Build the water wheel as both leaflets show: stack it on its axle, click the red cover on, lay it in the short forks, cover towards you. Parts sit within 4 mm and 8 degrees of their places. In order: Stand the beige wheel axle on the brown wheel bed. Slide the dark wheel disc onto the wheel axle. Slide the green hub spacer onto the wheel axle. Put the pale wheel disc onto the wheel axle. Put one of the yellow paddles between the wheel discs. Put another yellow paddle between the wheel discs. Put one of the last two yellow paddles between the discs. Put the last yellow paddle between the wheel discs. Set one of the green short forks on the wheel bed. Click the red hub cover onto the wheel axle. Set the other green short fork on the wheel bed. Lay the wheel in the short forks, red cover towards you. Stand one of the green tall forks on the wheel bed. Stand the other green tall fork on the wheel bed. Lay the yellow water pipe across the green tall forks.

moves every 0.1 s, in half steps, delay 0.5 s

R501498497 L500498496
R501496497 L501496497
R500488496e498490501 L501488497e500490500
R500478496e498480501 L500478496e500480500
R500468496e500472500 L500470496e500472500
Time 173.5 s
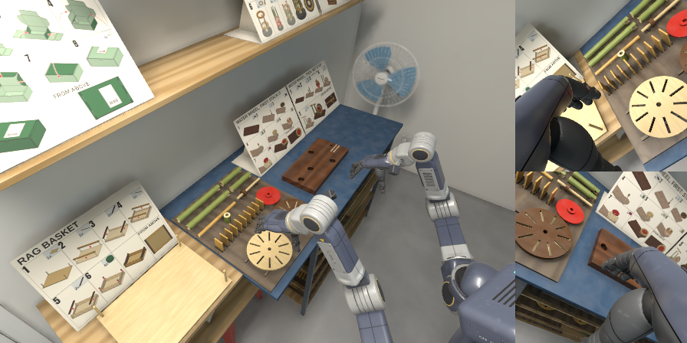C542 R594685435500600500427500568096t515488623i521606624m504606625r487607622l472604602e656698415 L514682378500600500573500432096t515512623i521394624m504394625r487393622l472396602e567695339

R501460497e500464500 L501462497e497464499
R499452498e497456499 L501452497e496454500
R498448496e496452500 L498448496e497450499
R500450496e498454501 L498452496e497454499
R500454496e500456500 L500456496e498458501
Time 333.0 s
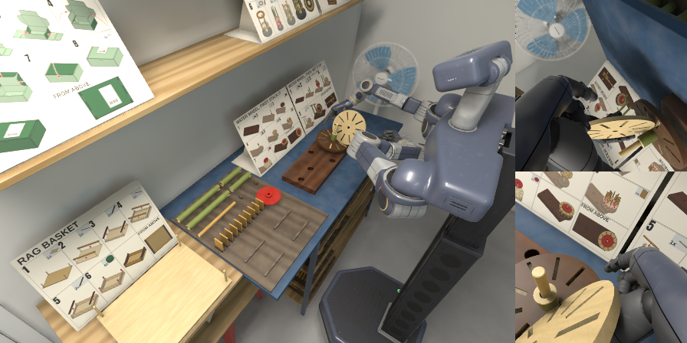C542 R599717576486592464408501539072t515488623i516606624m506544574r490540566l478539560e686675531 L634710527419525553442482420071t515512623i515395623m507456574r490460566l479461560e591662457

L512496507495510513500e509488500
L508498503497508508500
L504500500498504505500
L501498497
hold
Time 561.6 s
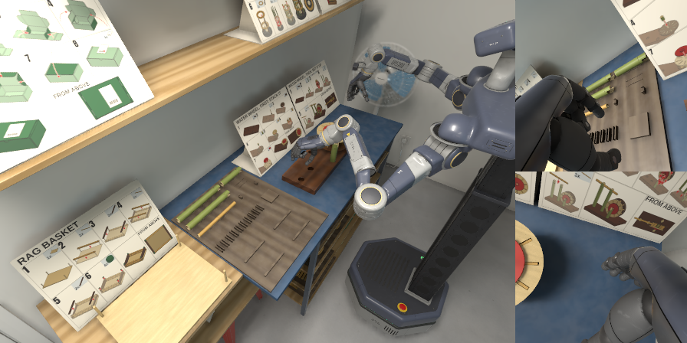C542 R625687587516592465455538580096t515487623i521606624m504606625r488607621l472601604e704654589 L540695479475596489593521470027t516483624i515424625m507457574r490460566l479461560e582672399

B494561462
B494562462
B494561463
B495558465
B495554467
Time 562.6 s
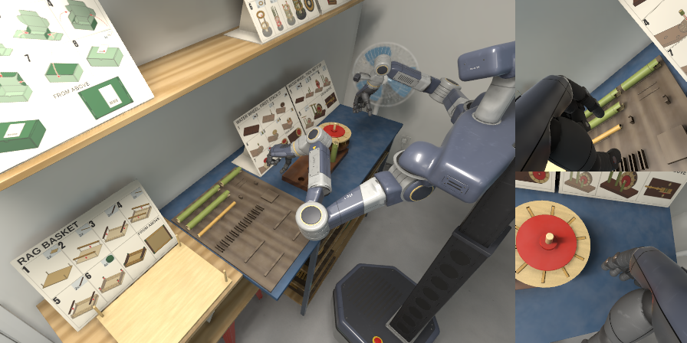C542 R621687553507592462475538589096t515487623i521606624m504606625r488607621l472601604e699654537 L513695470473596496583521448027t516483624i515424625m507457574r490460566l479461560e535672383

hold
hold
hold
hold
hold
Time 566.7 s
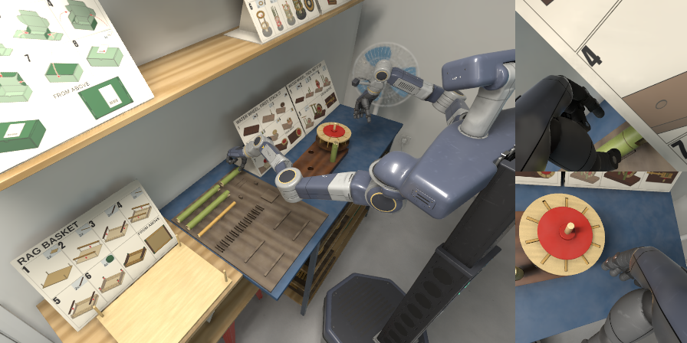C542 R619687542504592462484538591096t515487623i521606624m504606625r488607621l472601604e694654519 L469731514473596499577521440027t516483624i515424625m507457574r490460566l479461560e526675423

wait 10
L503508496
L502520495
L503530496
L503534496
L503530496
L501520497
L501510497
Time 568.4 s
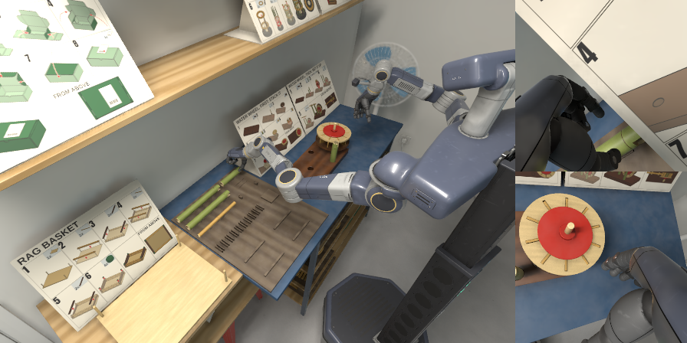C542 R619687542504592462484538591096t515487623i521606624m504606625r488607621l472601604e694654519 L470732514473596499577521440027t516483624i515424625m507457574r490460566l479461560e526675423

hold
hold
Lt500496500i500504500
Li500505500
Lt500496500
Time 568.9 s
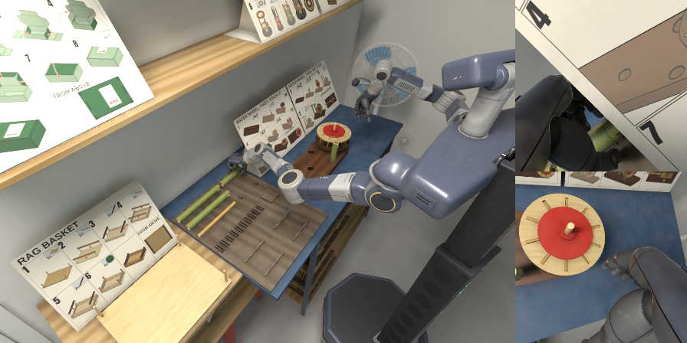C542 R619687542504592462484538591096t515487623i521606624m504606625r488607621l472601604e694654519 L469740514473596499577521440027t516483624i515424625m507457574r490460566l479461560e529678425

Lt499496500i499505500
Li499505500
Lt500496500i500505500
Lt500496500i500505500
Lt500496500i500505500
Lt500499500i500501500
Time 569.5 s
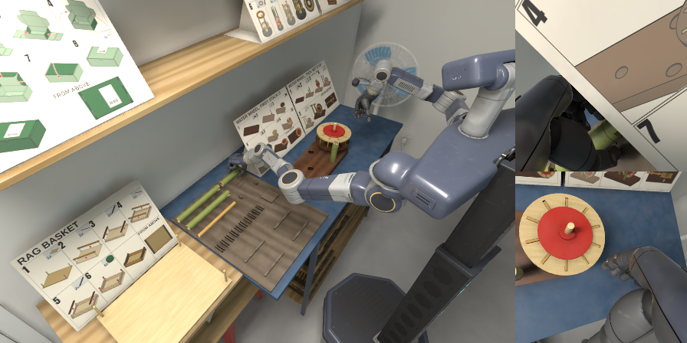C542 R619687542504592462484538591096t515487623i521606624m504606625r488607621l472601604e694654519 L470740514473596499577521440021t516479624i515428625m507457574r490460566l479461560e529679425

Lt500497499i501505499r500500499l500500499
Lt501492498i502509497m500500498r500500497l500500497
Lt501489497i502512496m500500497
Lm500500497r500500497l501500497
Lt501488497i501510497m500500497r500500497l501499498
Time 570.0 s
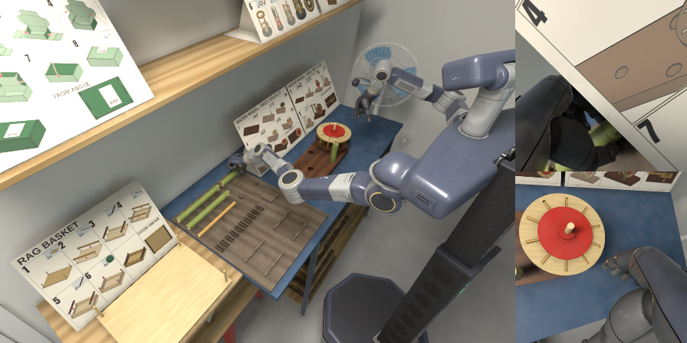C542 R619687542504592462484538591096t515487623i521606624m504606625r488607621l472601604e694654519 L470740514473596499577521440014t515474625i515434626m507457574r490460566l479461560e529679425

Lm500500497l501499498
Lm500500497r500500497l500500498
hold
Lm500500497r500499497l500500498
hold
Lm500500497r500499498l500499498
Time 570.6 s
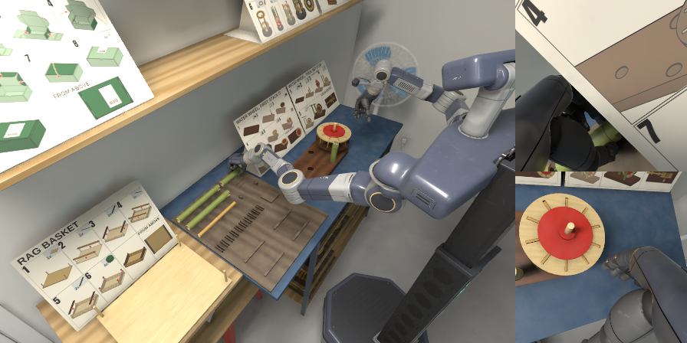C542 R619687542504592462484538591096t515487623i521606624m504606625r488607621l472601604e694654519 L470740514473596499577521440012t515474624i515436625m507457570r490460562l479460556e529679425

L504496498
Lm500499498r500499498
hold
Lr499499499l500499499
hold
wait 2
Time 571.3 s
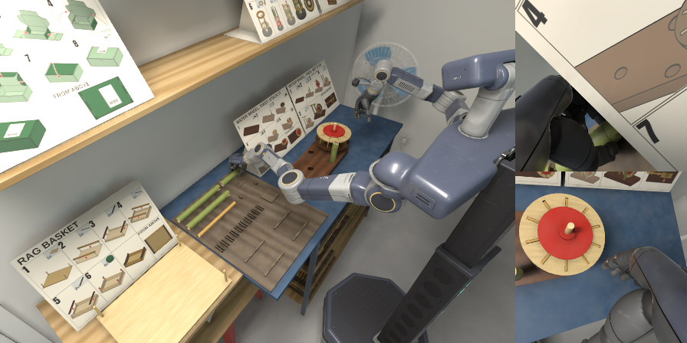C542 R619687542504592462484538591096t515487623i521606624m504606625r488607621l472601604e694654519 L470740514473596499577521440012t515474624i515436625m507457564r490459557l478459552e529679425

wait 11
L501496497
R501498497498504501500 L501486497
R499498498494508501500 L503470496
R499498498488512503500 L507450488
R499498498485518505500 L515438475e472482465
R496498497480524505500e490492502 L530436457e467486445
R496496497478526504500e493482503 L543440437e470496428
R496496497478526506500 L550442428e475500423
R496496497478526506500e496492502 L553444426501500497500e482500429
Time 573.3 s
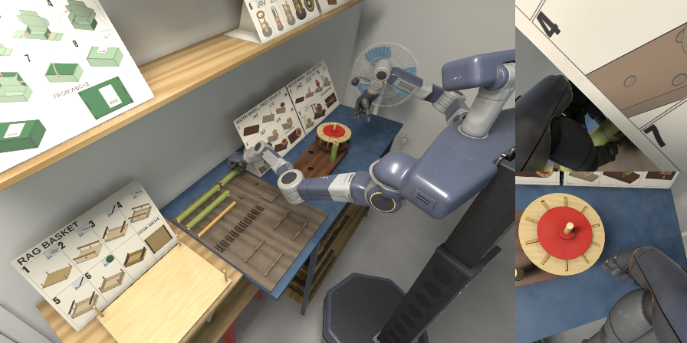C542 R618687542502591460486540590096t515487623i521606624m504606625r488607621l472601604e693654519 L470737514473596499577521440013t515474624i515436625m507456563r490458556l478458551e528678424

R497498499478526506500e500484500 L560446431504502494500e486498434
R499496498479528508500 L565448440506502488500e492502442
R498498496477526508500 L567456459512504483500e499510456
R498498496478526510500 L566466484519506475500e505516469
R498498496481526511500 L558480506522506472500e510522484
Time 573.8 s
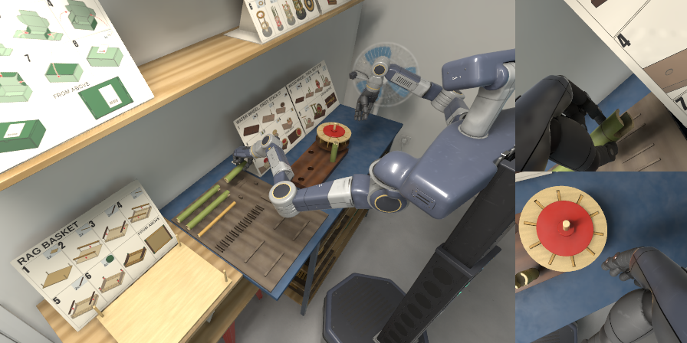C542 R617686541487582444503557582096t515487623i521606624m504606625r488607621l472601604e692653519 L479720502472596500577522440013t515474624i515436625m507456563r490458556l478458551e520676406

R498496496481526511500 L549490519522506472500e511524495
R499496494479526512500 L545494525523506474500e513526498
R499496494482526513500 L543496526523506474500e514528498
R499498494483526515500 L543496526525506473500e517530499
R500496491484526517500 L543496526525506473500e517530499
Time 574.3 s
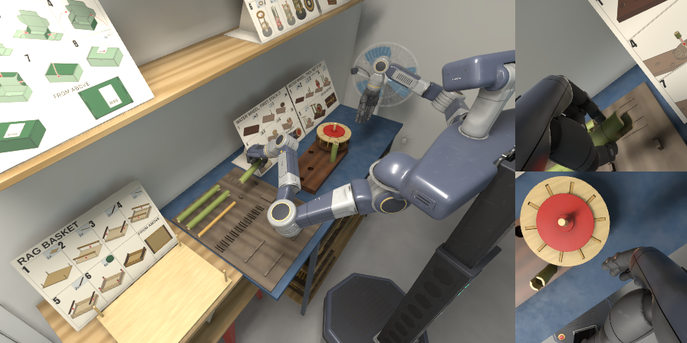C542 R615685540466567434517574565096t515487623i521606624m504606625r488607621l472601604e693654519 L497707490484598511578519440013t515474624i515436625m507456563r490458556l478458551e519678390

R500496491484526518500 L543496526523506474500
R498496492484526518500 L543496526523506474500
R498498492486526518500 L543496526525506473500
R498498490487526519500e526538476 L543498526525506473500
R499498489487526519500 L543498526524506475500
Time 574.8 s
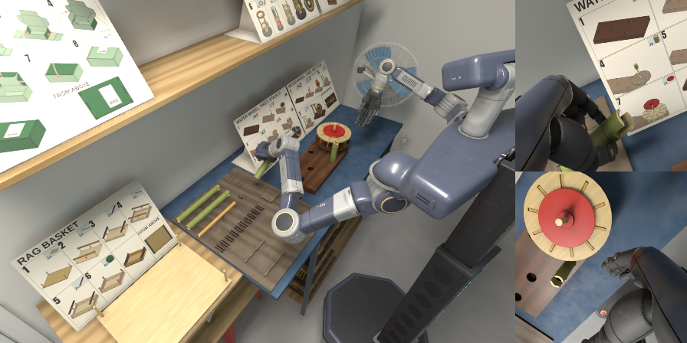C542 R613684540442549435522586545096t515487623i521606624m504606625r488607621l472601604e698661517 L510706498511594533578513439013t515474624i515436625m507456563r490458556l478458551e523686389

R499498489487526519500 L543498526524506475500
R498496490487526519500e512552470 L543500526525506473500e524528504
R498496490487524519500e507552468 L543500526525506473500
R498496490488522517500 L543498526523506474500
R498496490490522516500 L544498528524506475500
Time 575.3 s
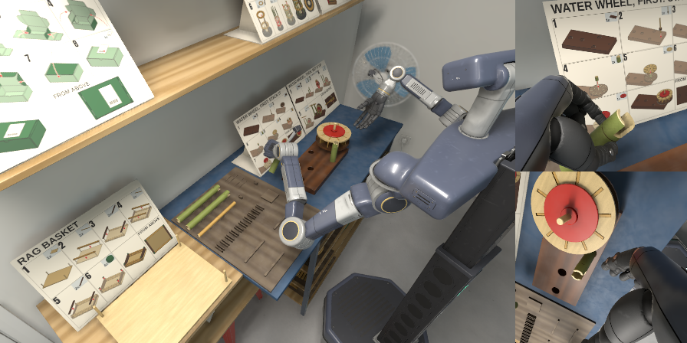C542 R611682538420528447515595527096t515487623i521606624m504606625r488607621l472601604e705672511 L523705506536578552577507437013t515474624i515436625m507456563r490458556l478458551e529695389

R498498492493516512500 L544500528526506475500
R499498494494508507500 L544500528525506473500
R501498497497504504500 L541500525521506474500
L537500522519506480500
L527498516515502484500
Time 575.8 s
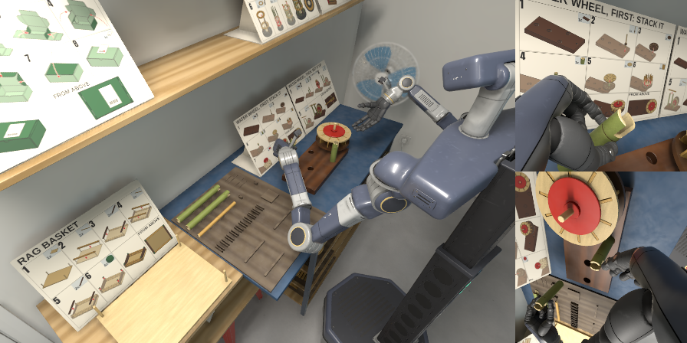C542 R610681537406506467502599513096t515487623i521606624m504606625r488607621l472601604e709685502 L536703515556553564574502433013t515474624i515436625m507456563r490458556l478458551e536703390

L515498508508500489500
R500498496 L507498501505500496500
Le496498502
hold
hold
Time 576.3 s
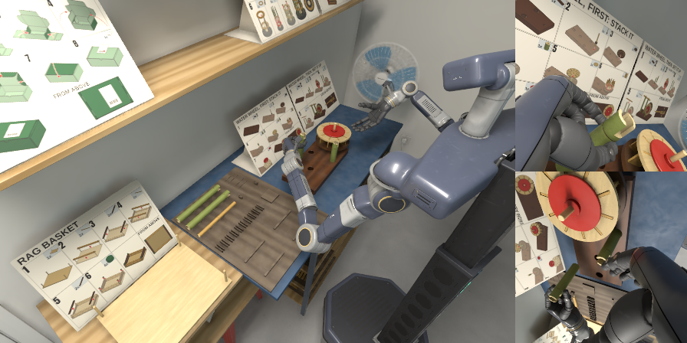C542 R610680536403499475497600508096t515487623i521606624m504606625r488607621l472601604e710690498 L548703523569524569571500429013t515474624i515436625m507456563r490458556l478458551e544709394

hold
hold
hold
hold
hold
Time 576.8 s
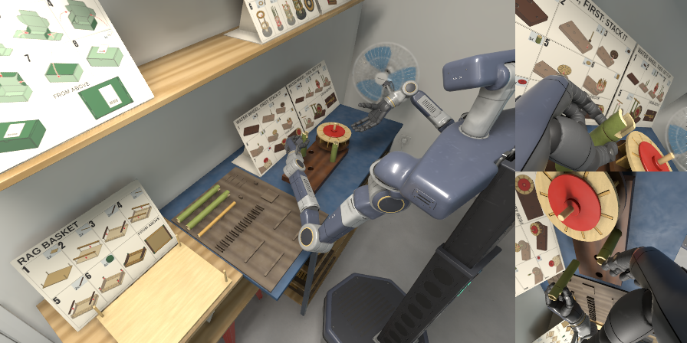C542 R610680536403499475497600508096t515487623i521606624m504606625r488607621l472601604e710690498 L550702525570517569571500429013t515474624i515436625m507456563r490458556l478458551e545710395

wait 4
B500499500
B501494503
B502485509
B503475516
B505465522
Li501509498m499499499r500499500 B507456527
B508449531
B509444534
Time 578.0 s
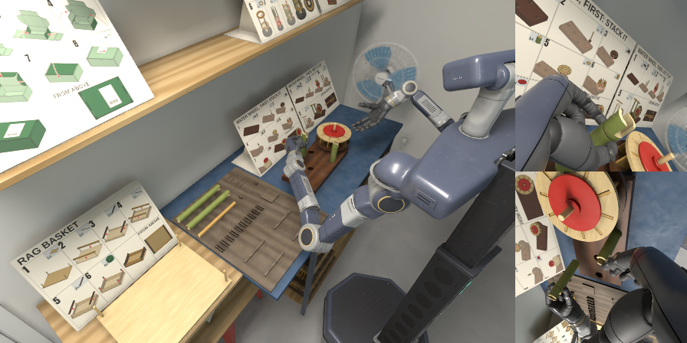C542 R610680536403499474497600508096t515487623i521606624m504606625r488607621l472601604e711690499 L550702525570517570571500429013t515474624i515436625m507456563r490458556l478458551e546710395

B509441537
B510439538
B510439538
B509441537
B508445534
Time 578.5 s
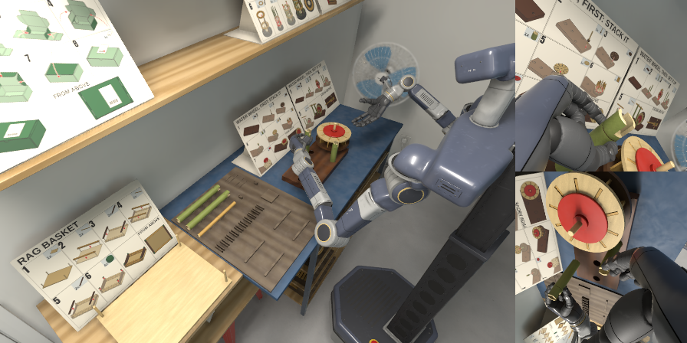C542 R613680547406499466496600508096t515487623i521606624m504606625r488607621l472601604e717690519 L555702530563517576577500436013t515473624i515435625m506455563r490457556l478458551e563710401

B508451530
B507458526
B505466521
B503476515
L499498494 B501487508
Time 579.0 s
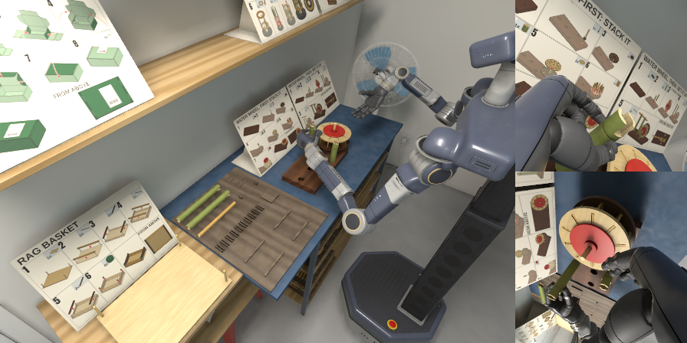C542 R617680565412499452495600507096t515487623i521606624m504606625r488607621l472601604e724690552 L562702540551518584585500448013t515473624i515435625m506455562r490457556l478458551e588710412

hold
hold
hold
hold
hold
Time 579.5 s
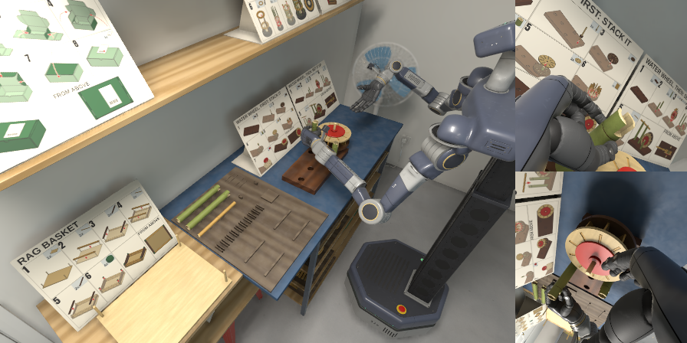C542 R618680577417499444494600506096t515487623i521606624m504606625r488607621l472601604e726689574 L566702547543518588590500456013t515473624i515435625m506455562r490457556l478458551e604710422

hold
hold
hold
hold
hold
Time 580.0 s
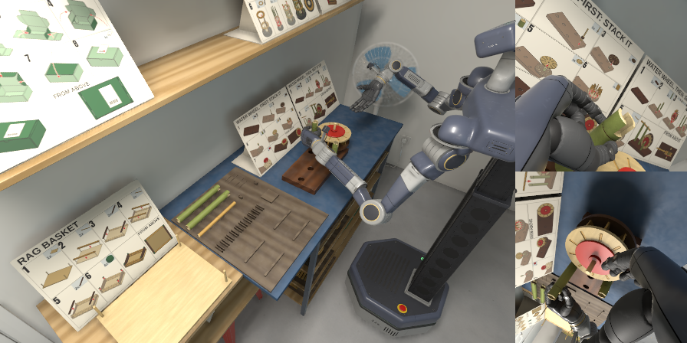C542 R618680576417499444494600507096t515487623i521606624m504606625r488607621l472601604e726690575 L565702546543517589590500456013t515473624i515435625m506455562r490457556l478458551e604710422

hold
hold
hold
hold
hold
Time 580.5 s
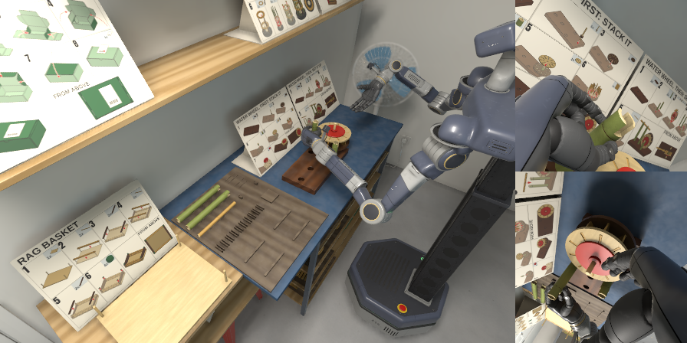C542 R618680577417499444494600507096t515487623i521606624m504606625r488607621l472601604e726690575 L566702547543517589590500456013t515473624i515435625m506455562r490457556l478458551e604710422

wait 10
Li502511497
hold
hold
hold
hold
hold
hold
hold
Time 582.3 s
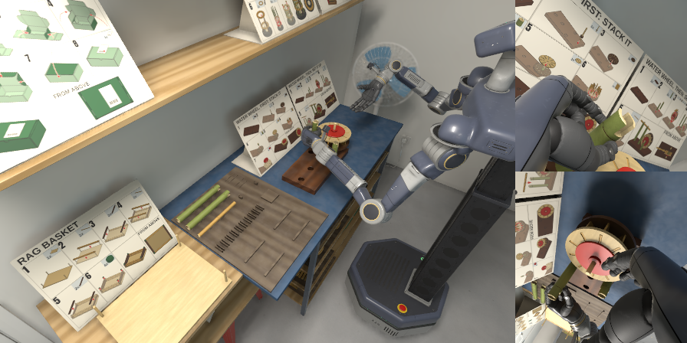C542 R618680577417499444494600507096t515487623i521606624m504606625r488607621l472601604e726690575 L566702547543517589590500456013t515473624i515435625m506455562r490457556l478458551e604710422

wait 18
L501508497
L501520497
L498534496498498501500
L497544495
L498538496500498500500
L498526496
L501512497
L501502497
hold
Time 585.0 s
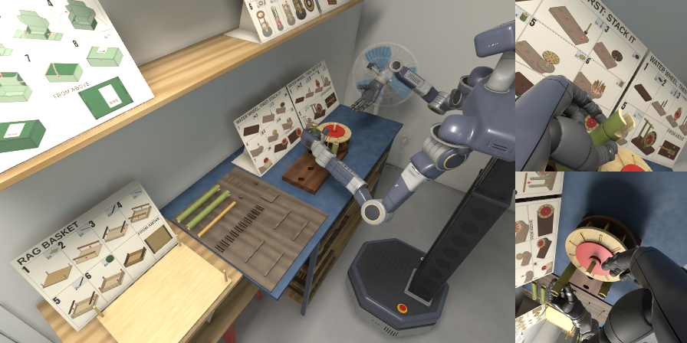C542 R618680577417499444494600507096t515487623i521606624m504606625r488607621l472601604e726690575 L565707546542518589590500457013t515473624i515435625m506455562r490457556l478458551e606712423

hold
hold
hold
L501498497
hold
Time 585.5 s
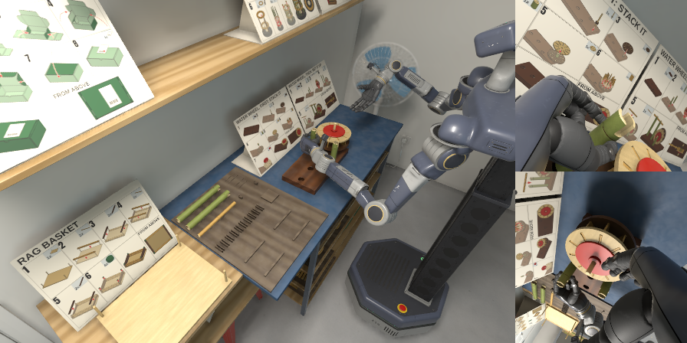C542 R618680577417499444494600507096t515487623i521606624m504606625r488607621l472601604e726690575 L565713546542518589591500458013t515473624i515435625m506455562r490457556l478458551e610714424

hold
hold
hold
L501498497
hold
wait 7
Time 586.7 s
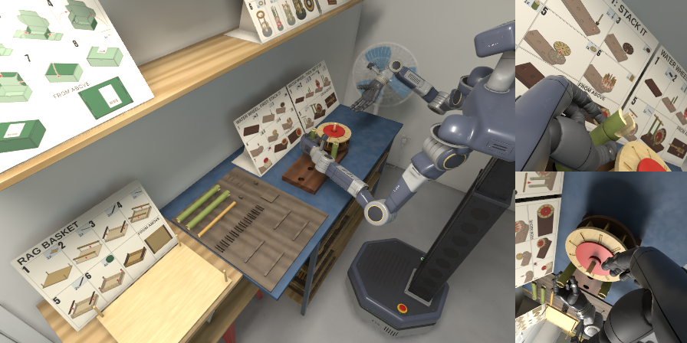C542 R618680577417499444494600507096t515487623i521606624m504606625r488607621l472601604e726690575 L564713546542518589591500458013t515473624i515435625m506455562r490457556l478458551e610714424

hold
hold
hold
hold
hold
hold
hold
hold
hold
hold
hold
hold
hold
hold
Lt502490498
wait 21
Lt500489497
hold
hold
hold
hold
hold
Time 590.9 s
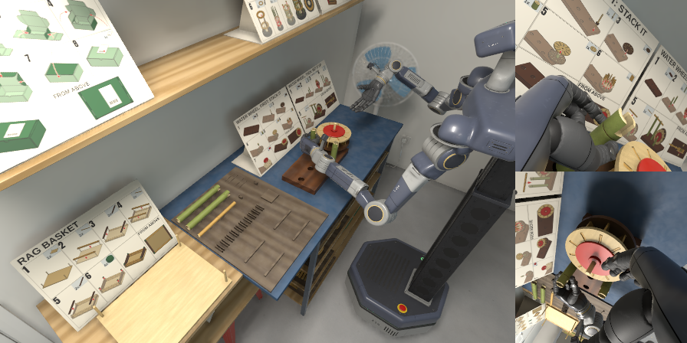C542 R618680577417499444494600507096t515487623i521606624m504606625r488607621l472601604e726690575 L564713546542518589591500458013t516473624i515435625m506455562r490457556l478458551e610714424

hold
L499504498
L497510499
L500512500
L502512499
L501510497
L501510497
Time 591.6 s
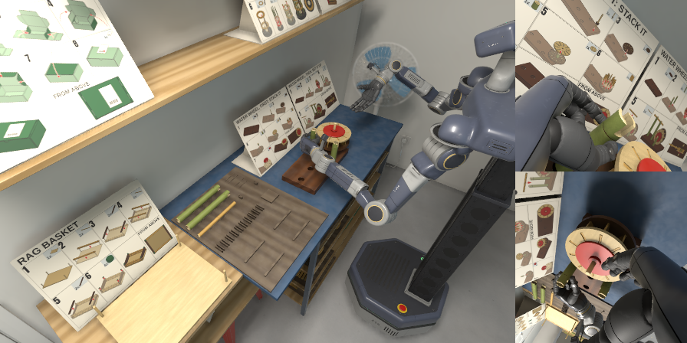C542 R618680577417499444494600507096t515487623i521606624m504606625r488607621l472601604e726690575 L564713546542518589591500458013t515473624i515435625m506455562r490457556l478458551e610714424

L499504498
L499500498i500504499
Lt500498500
Lt499505503i499496503m500502512r500503510l501503509
Lt499504503
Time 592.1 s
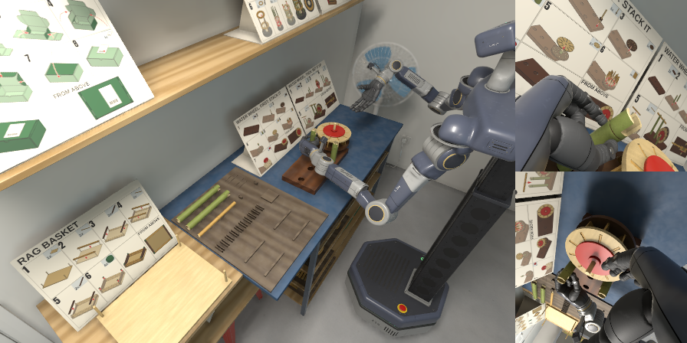C542 R619680577417499444494600507096t515487623i521606624m504606625r488607621l472601604e726690575 L564717546542518589591500458006t516468623i516440624m506455562r490457556l478458551e611715425

Lt499501502i499498502
Lt499497501i500503501
Lt500495500i501505500
Lt500495500i501506500
Lt500495500
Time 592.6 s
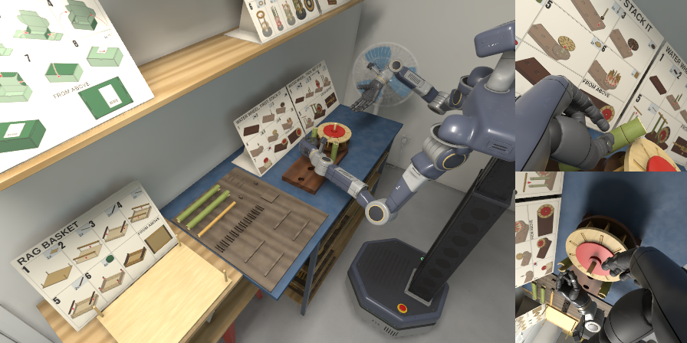C542 R618680577417499444494600507096t515487623i521606624m504606625r488607621l472601604e726690575 L564717546542518589591500458000t516465623i516444624m506457569r490460561l479461556e611715426

Lt500496500
Lt500497499i500504499
Lt501493497i501509497m500500498r500499498l500500498
Lt500494498i501508498m500500497r500500497l501500497
Lt501495499i501506498m500500497r500500497
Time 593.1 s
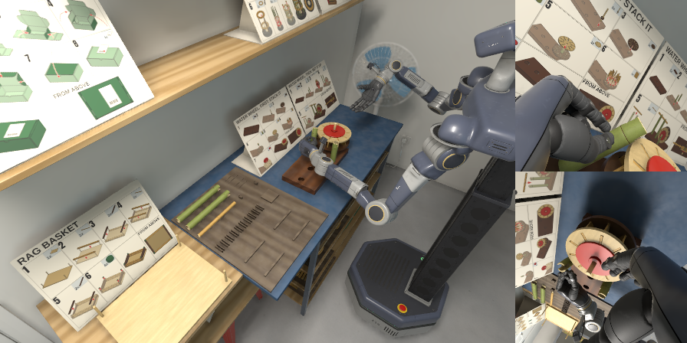C542 R618680577417499444494600507096t515487623i521606624m504606625r488607621l472601604e726690575 L564717546542518589591500458000t515461624i517447626m506457574r490460566l479461560e611715426

Lm500500497r500500497l501500497
Lt500496499i500502499r500499498l500499498
Lt500497499i500499500m500499500r500499500l500499500
Lm500500502r500500502l500500502
Lm500500503r500500503l500500503
Lm500500503r500500503
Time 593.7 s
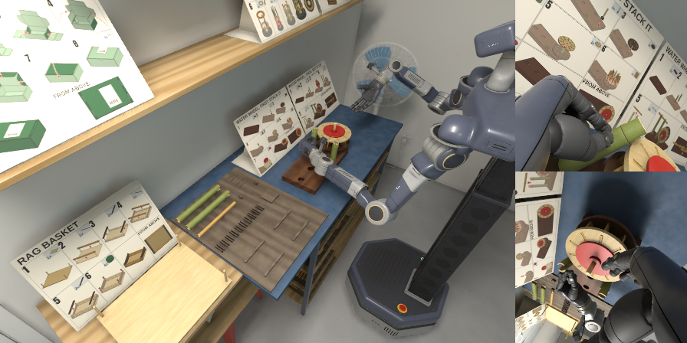C542 R618680577417499444494600507096t515487623i521606624m504606625r488607621l472601604e726690575 L564717546542518589591500458000t515460625i517450625m506457571r490460563l479461557e611715426

Lr500500502
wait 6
Li500498500
Lt500497499
hold
hold
Li500499500
Lt500496499
hold
hold
Lt500497499
hold
hold
hold
Lt500496499
hold
hold
Lt500497499
hold
hold
Lt500496499
Lr500500499
Lm500500499
Lt500497499
hold
hold
hold
Lt500496499
hold
hold
Lt500497499
hold
hold
Lt500496499
hold
Ll500500499
Lt500497499
hold
hold
hold
Lt500496499
hold
hold
hold
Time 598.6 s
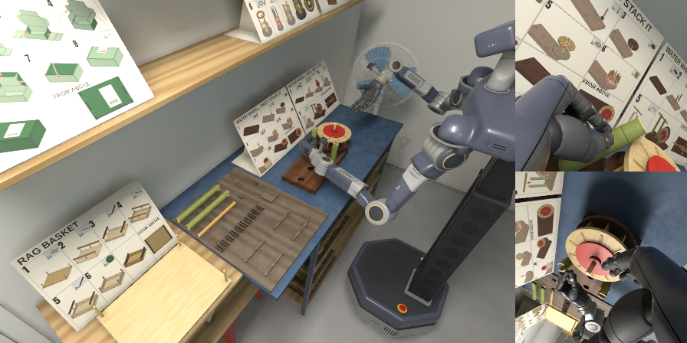C542 R618680577417499444494600507096t515487623i521606624m504606625r488607621l472601604e726690575 L564717546542518589591500458000t514462624i517450625m506456572r490460564l478460558e611715426

Lt500497499
hold
hold
hold
hold
hold
Lm500500499r500500499
hold
hold
hold
hold
hold
hold
hold
hold
hold
hold
hold
hold
hold
hold
hold
hold
hold
hold
hold
hold
hold
hold
hold
hold
hold
hold
hold
hold
hold
hold
hold
hold
hold
hold
hold
hold
hold
hold
hold
hold
hold
hold
hold
hold
Li500498500
hold
hold
Li500498500
hold
hold
Li500498500
hold
hold
hold
hold
hold
hold
hold
hold
hold
hold
hold
hold
hold
hold
hold
hold
hold
hold
hold
hold
hold
hold
hold
hold
hold
hold
hold
hold
hold
hold
hold
hold
hold
hold
hold
hold
hold
hold
hold
hold
hold
Li500499500
hold
hold
hold
hold
hold
hold
hold
hold
hold
Li500498500
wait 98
Li500498500
Li500498500
Li500498500
Li500498500
Li500498500
Li500498500
Li500498500
Li500498500
hold
hold
hold
hold
hold
hold
hold
hold
hold
hold
hold
hold
hold
hold
hold
hold
hold
hold
hold
hold
hold
hold
hold
hold
hold
hold
hold
hold
hold
hold
hold
hold
hold
hold
hold
hold
hold
hold
Li499499500
hold
Li500499500
hold
hold
hold
hold
hold
hold
hold
hold
hold
hold
hold
hold
hold
hold
hold
Li500498500
hold
hold
hold
hold
hold
hold
hold
hold
hold
hold
hold
hold
hold
hold
hold
hold
hold
hold
hold
hold
hold
hold
hold
hold
hold
hold
hold
hold
hold
hold
hold
hold
hold
hold
hold
hold
hold
hold
hold
hold
hold
hold
hold
hold
hold
hold
hold
hold
hold
L495492489t501498499i500497500
L489486481498500501500t500506500i499489502m500500501r500500501
L486480480495504504500t500518500i498477502m500500502r500500502l500500501e475484485
L488476484493510508500t500522500i498472501
L489476492487516515500i498480498m500500502l500500501
L496478502485520520500r500500501
L501478506483522521500t500502500
L503478507482522522500i499500500l501501501
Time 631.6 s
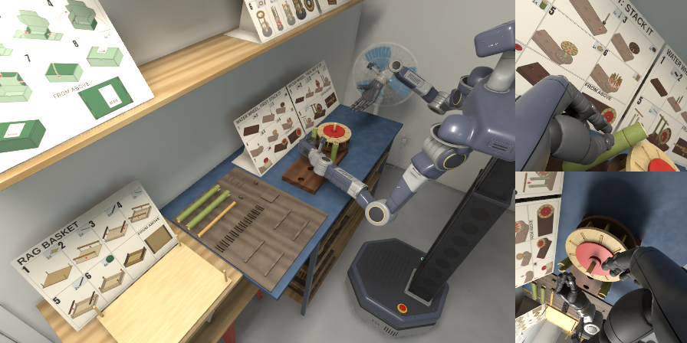C542 R618680577417499444494600507096t515487623i521606624m504606625r488607621l472601604e726690575 L562715544542520589590500457000t514465624i518447626m506456572r490460564l478460558e611714424

L503478505482522522500i500501500
L501478506483522519500
L502478508483522519500t500499500i500501500
L503478507482522522500
L503478507482520522500i500501500
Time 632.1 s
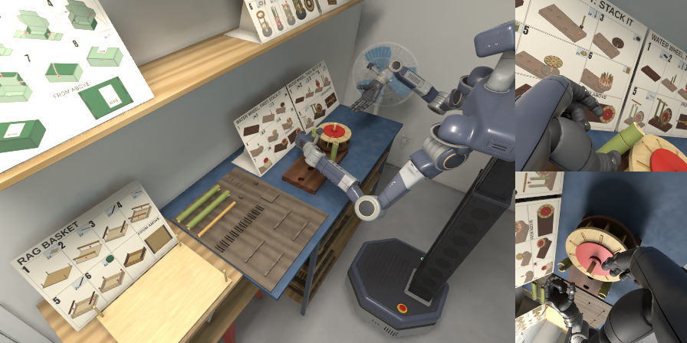C542 R618680577417499444494600507096t515487623i521606624m504606625r488607621l472601604e726690575 L561710543551538577581507442030t514484624i515421626m506456575r490460566l478460559e599706423

L503478507483520521500e463446524
L503478505483522521500
L503478507483522521500
L504482509483522521500
L504486509483520519500
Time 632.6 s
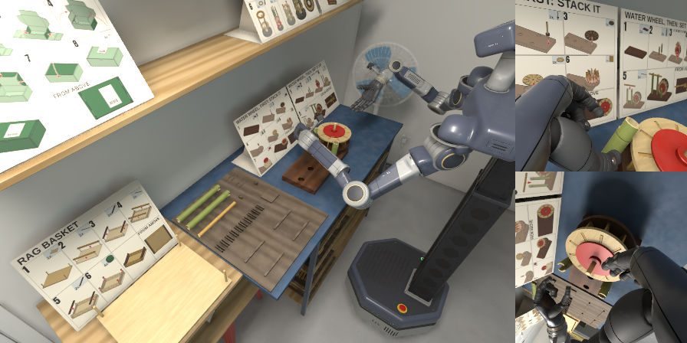C542 R618680577417499444494600507096t515487623i521606624m504606625r488607621l472601604e726690575 L561705545556561556565510425029t515484624i515423626m506456575r490460566l479461560e586694427

L507488510484518518500
L509492509488516517500
L509496509489514514500
L507498510489514514500
L510500511489514514500
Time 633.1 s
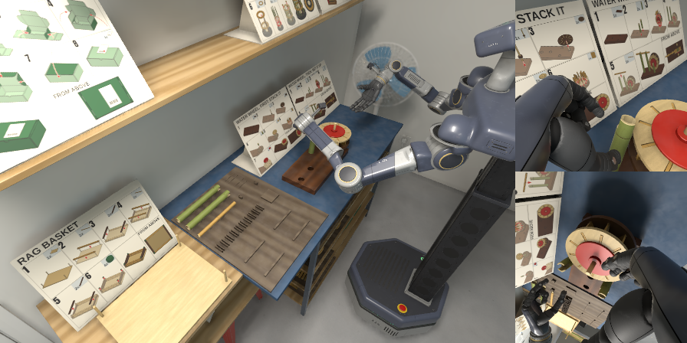C542 R618680577417499444494600507096t515487623i521606624m504606625r488607621l472601604e726689575 L561701547551580533546508412029t515483624i515423626m506456575r490460566l479461560e578680435

L510500513489514514500
L510500513487514515500
L510500511489514514500
L510500511489514514500
L510500511489514514500
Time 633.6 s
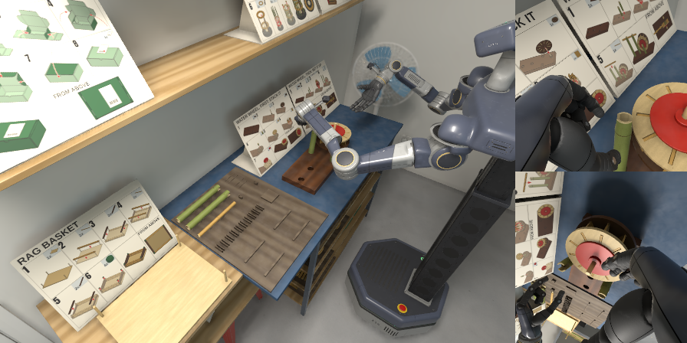C542 R618680577417499444494600507096t515487623i521606624m504606625r488607621l472601604e726689575 L563700550542589516531502405029t515483624i515423626m506456575r490460566l479461560e575671444

L511500510489514514500
L511502510487514515500e509472538
L510500511487514515500e511470541
L510500513489514514500
L511502510489516514500
